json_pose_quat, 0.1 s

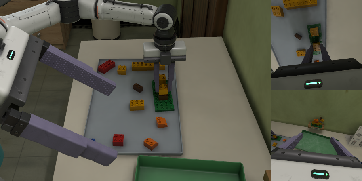R 458 -74 439, 77 14 -62, 17 -98 0, 128. L 519 468 57, 0 0 -100, 99 17 0, 30. Base. Camera 551 -408 774, -11 76 -64, 99 12 -3
{"right": {"position": [0.458, -0.074, 0.439], "rotation": [0.038, -0.897, -0.079, -0.434], "gripper": 0.128}, "left": {"position": [0.519, 0.468, 0.057], "rotation": [0.000, 0.646, 0.763, 0.001], "gripper": 0.030}, "base": [0.000, 0.000, 0.000]}

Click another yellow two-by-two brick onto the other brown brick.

{"left": {"position": [0.519, 0.468, 0.056], "gripper": 0.021}}
